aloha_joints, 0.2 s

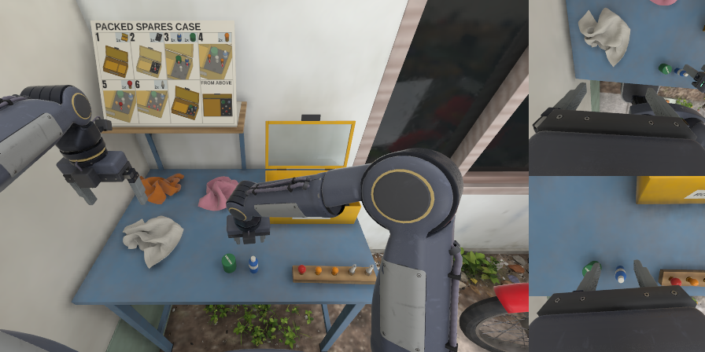R joints -32 41 9 99 -38 50 60, 433 44 112, 20 1 -98, 8 -100 1, 61. L joints -9 7 -15 83 -18 89 -6, 411 345 313, 0 0 -100, 1 -100 0, 110. Torso joints 475. Base. Head 0 41. Camera 57 1 697, 75 0 -66, 0 -100 0
[-0.157, 0.117, -0.267, 1.441, -0.317, 1.550, -0.099, 1.00, -0.565, 0.719, 0.156, 1.734, -0.664, 0.874, 1.047, 0.55, 0.475, 0.000, 0.000, 0.000, 0.001, 0.722]

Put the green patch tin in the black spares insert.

[-0.156, 0.117, -0.268, 1.443, -0.317, 1.548, -0.100, 1.00, -0.647, 0.768, 0.143, 1.734, -0.674, 0.849, 1.167, 0.55, 0.476, 0.000, 0.000, 0.000, 0.001, 0.722]
